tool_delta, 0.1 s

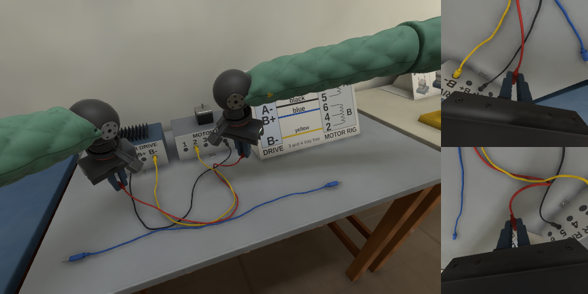R 44 353 459, 13 97 21, -85 0 52, 11. L -296 366 369, -19 97 16, -65 0 -76, 11. Camera 444, -4 58 81, 100 7 0

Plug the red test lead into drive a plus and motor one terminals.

R531549491494500479489 L481496506505500517489
